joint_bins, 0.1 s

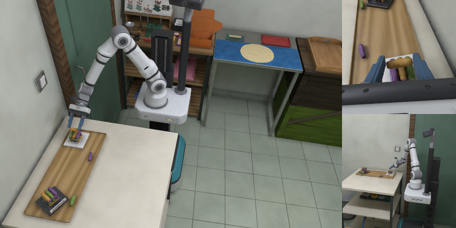R joints 59 24 124 -80 -41 -140, 456 -386 943, 81 -9 -59, -11 -99 0, 52. Torso joints 450. Base. Camera 1472 268 2180, -70 -8 -71, -16 99 5

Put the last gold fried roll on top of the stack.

127 131 126 131 128 126 118 128 128 128 128
